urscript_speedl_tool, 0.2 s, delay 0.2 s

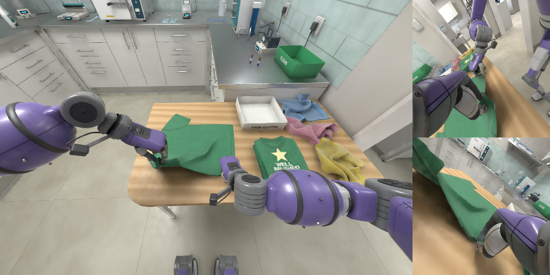R 68 503 218, -1 99 12, -12 -12 98, 0, tips 16 38 122, 17 53 122, 6 44 68, -10 40 60. L -150 386 216, 0 100 -1, -100 0 -4, 0, tips 16 -38 123, 17 -54 124, 7 -45 63, -10 -43 56. Base. Head 0 52. Camera 1319, 0 78 62, 100 0 0

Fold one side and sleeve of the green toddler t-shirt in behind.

speedl(in_tool([0.004, 0.008, 0.006, 0.07, 0.03, 0.00]), a=5) # right
rq_move(255) # right
set_thumb([-0.001, 0.008, -0.002]) # right
set_index([-0.001, -0.006, -0.003]) # right
set_middle([0.000, 0.000, -0.005]) # right
set_ring([0.000, 0.002, -0.005]) # right
speedl(in_tool([0.000, 0.000, 0.000, 0.00, 0.00, 0.00]), a=5) # left
rq_move(255) # left
set_thumb([0.000, 0.000, 0.000]) # left
set_index([0.000, 0.000, 0.000]) # left
set_middle([0.000, 0.000, 0.000]) # left
set_ring([0.000, 0.000, 0.000]) # left
set_base([0.000, 0.000, 0.00])
set_head([0.00, 0.00])
